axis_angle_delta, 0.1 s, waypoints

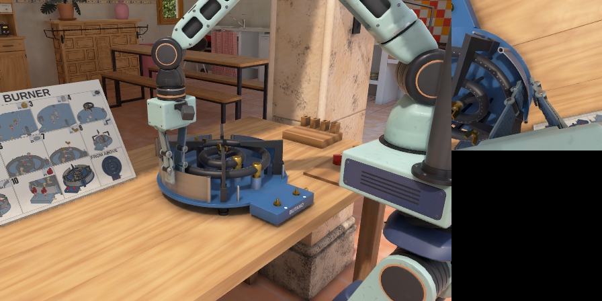R 411 371 90, 1 -1 -100, -14 99 -1, 18. Base. Camera -341 820 462, 73 -59 -34, -63 -78 0

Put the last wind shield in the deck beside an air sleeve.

position: 0.0 0.0 0.1; rotation: 0.51 0.84 -0.19 0.4; gripper: 1.8
base: 0.0 0.0 0.0
